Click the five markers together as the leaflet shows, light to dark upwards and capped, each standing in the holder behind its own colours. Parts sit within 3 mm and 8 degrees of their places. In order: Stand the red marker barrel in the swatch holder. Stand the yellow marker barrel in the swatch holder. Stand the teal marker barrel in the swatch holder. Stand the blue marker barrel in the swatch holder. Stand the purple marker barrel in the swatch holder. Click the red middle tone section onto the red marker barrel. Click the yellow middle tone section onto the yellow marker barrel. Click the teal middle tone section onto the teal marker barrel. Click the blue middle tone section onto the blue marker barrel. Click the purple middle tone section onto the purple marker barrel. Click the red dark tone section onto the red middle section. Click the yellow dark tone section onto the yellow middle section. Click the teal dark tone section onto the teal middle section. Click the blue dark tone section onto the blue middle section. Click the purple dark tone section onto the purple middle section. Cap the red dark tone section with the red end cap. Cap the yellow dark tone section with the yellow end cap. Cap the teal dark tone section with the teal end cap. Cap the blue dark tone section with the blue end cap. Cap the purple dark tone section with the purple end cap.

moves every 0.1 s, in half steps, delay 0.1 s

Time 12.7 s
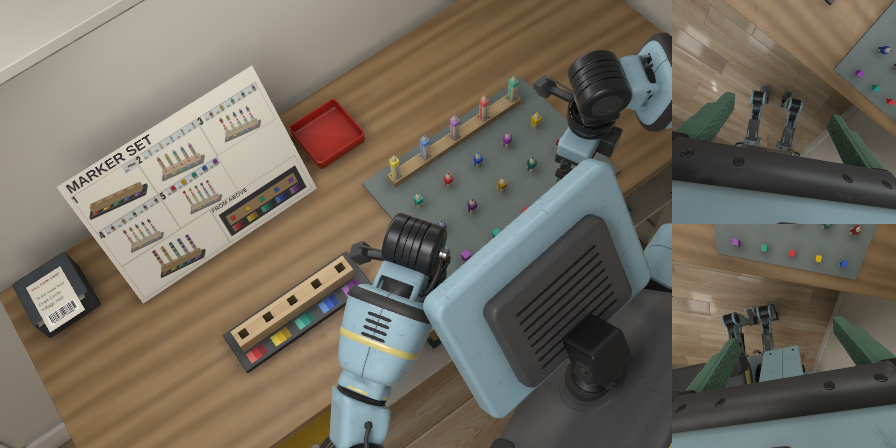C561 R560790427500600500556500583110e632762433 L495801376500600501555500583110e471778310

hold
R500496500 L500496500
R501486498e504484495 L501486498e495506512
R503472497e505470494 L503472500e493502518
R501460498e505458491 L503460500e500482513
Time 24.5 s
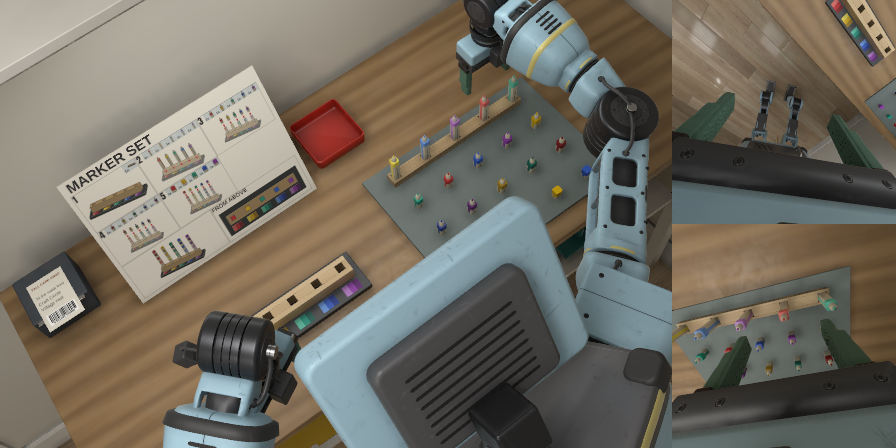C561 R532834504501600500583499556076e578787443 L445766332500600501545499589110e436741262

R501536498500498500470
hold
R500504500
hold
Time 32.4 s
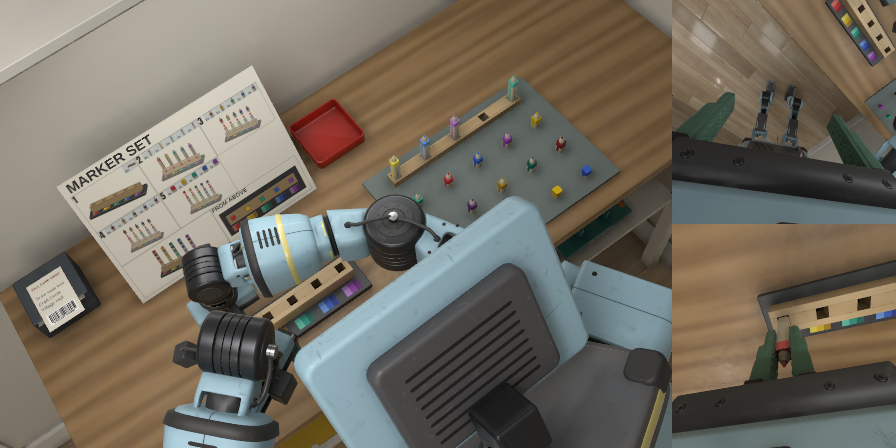C561 R411848390500600500583500556015e487791403 L445766332500600501545499589110e436741261

R500508500
hold
hold
hold
R500516500
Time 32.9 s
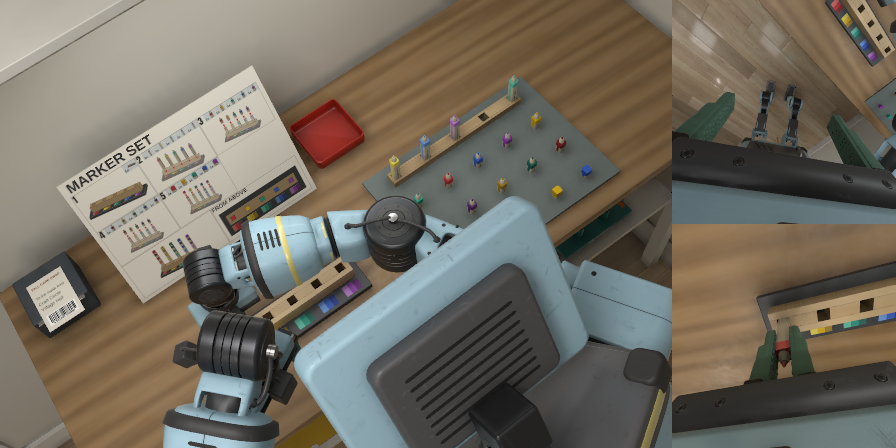C561 R411850390500600500583499556015e487792403 L445766332500600501545499589110e436741261

R500532500
R500532500
R500520500500500500518
R500510500
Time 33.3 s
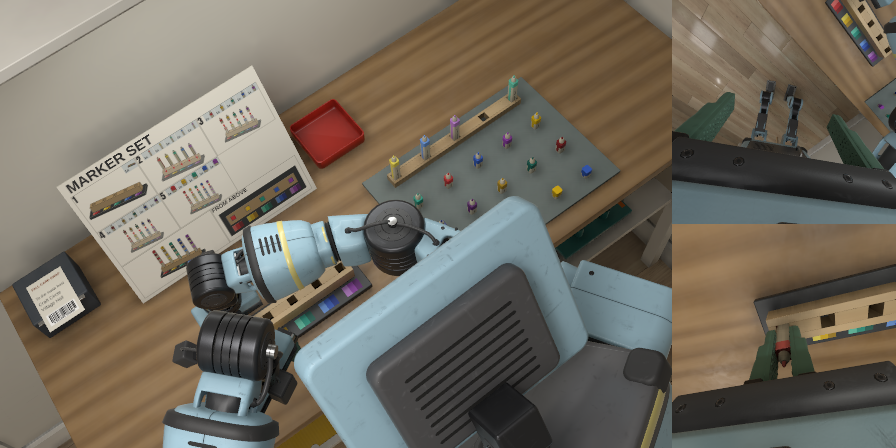C561 R411855390500600500583499556015e487795403 L445766332500600501545499589110e436741261

hold
hold
R500496500
R500474500
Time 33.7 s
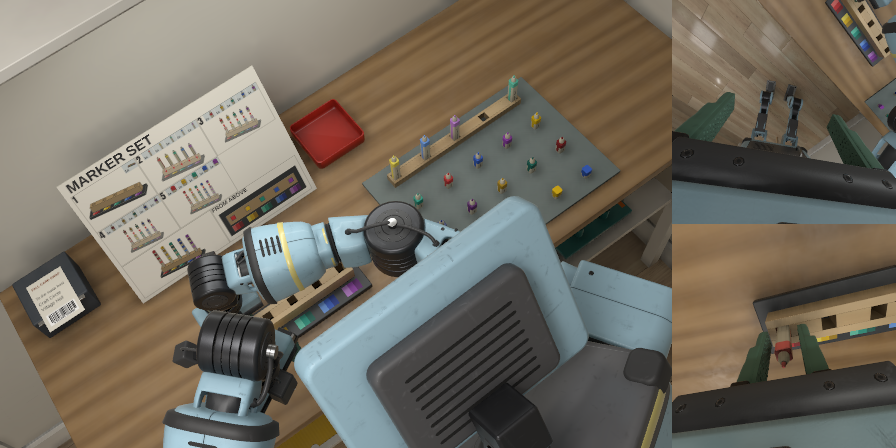C561 R411856390500600500583500556033e487796403 L445766332500600501545499589110e436741261

R500446503
R514424515e512456524
R529418531e525452543
R549440556e544468565
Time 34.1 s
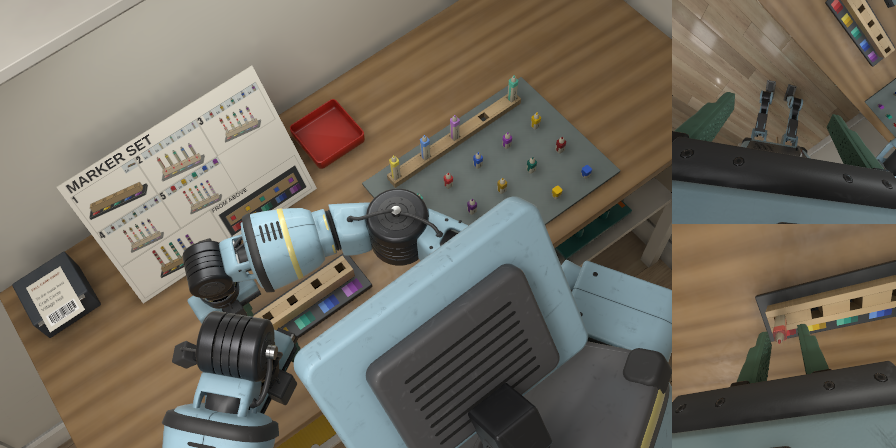C561 R414841394500600501583500556033e490787408 L445766332500600501545499589110e436741261

R565468573e559484578
R572486581
R574496582
R574502582
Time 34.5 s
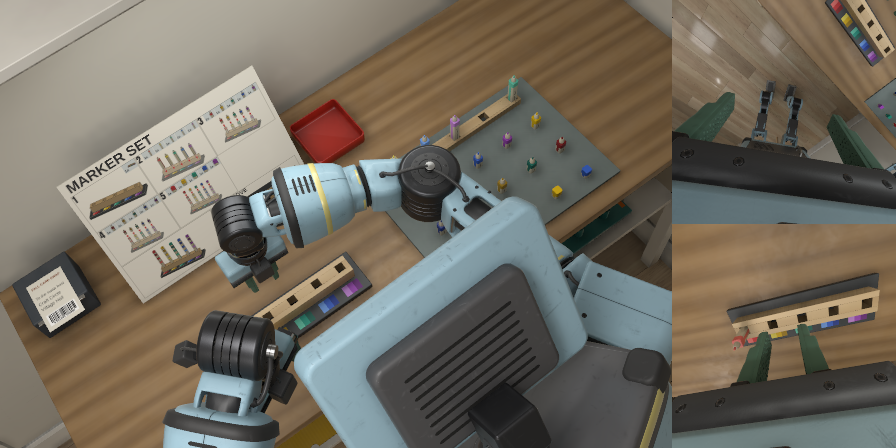C561 R429837410500600500583500556033e505786425 L445766332500600501545499589110e436741262

R574502585e579500558
R574500585500498500500e581496552
R572500581
R574502582501500498500
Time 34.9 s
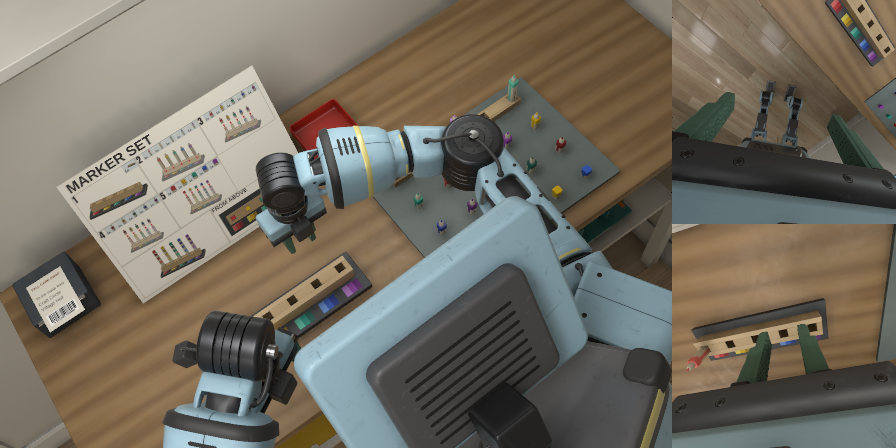C561 R444837426500600500583500556033e519786434 L445766332500600501545499589110e436741261

R573502583
R571502582
R574500582e571498522
R576500583e571496518
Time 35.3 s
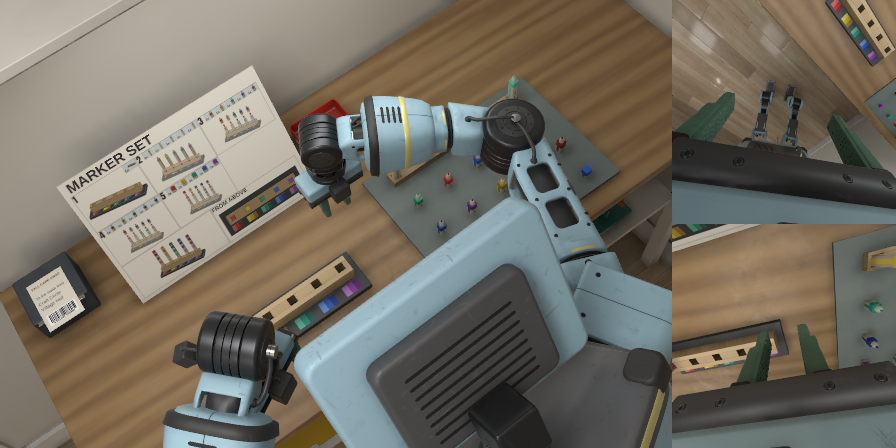C561 R462837446501600500583499556033e540787442 L445766332500600501545499589110e436741262

R571502582e565500513
R573506583e560502509
R571506579 Le498506503
R561508569
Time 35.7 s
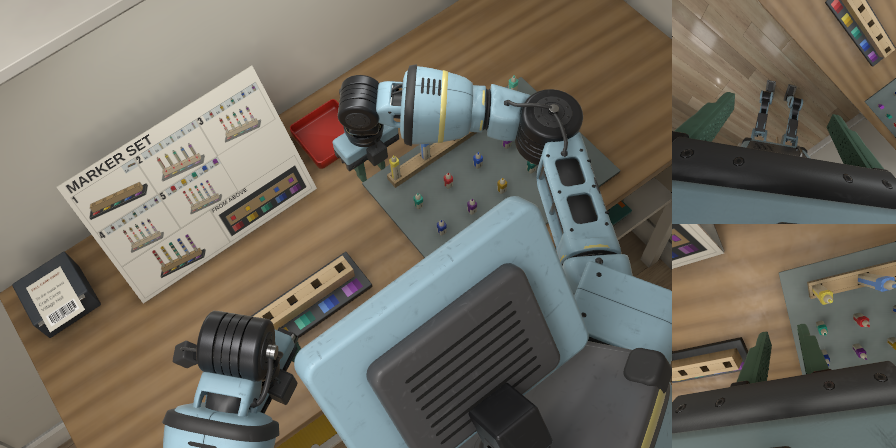C561 R477838462501600500583499556033e550787444 L445766332500600501545499589110e436741261

R549516556
R530520534502500501500
R513526512
R503516502
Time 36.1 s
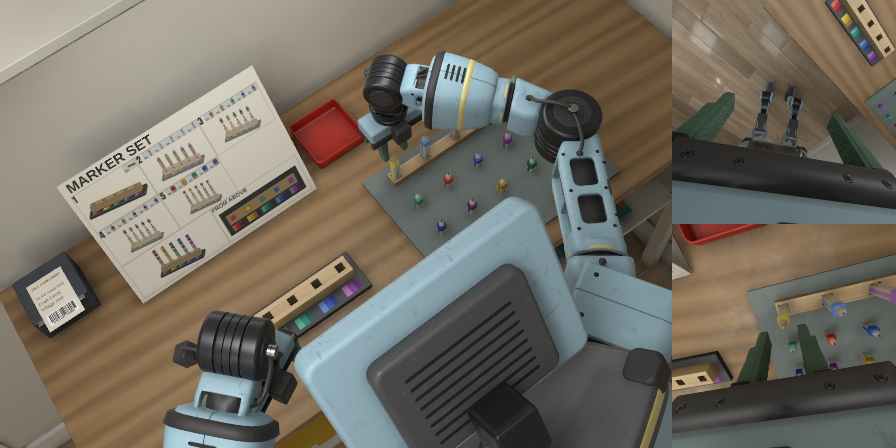C561 R486842472500600500583500556033e558789445 L445766332500600501545499589110e436742262

hold
R498500499
hold
hold
R497526500e494500501
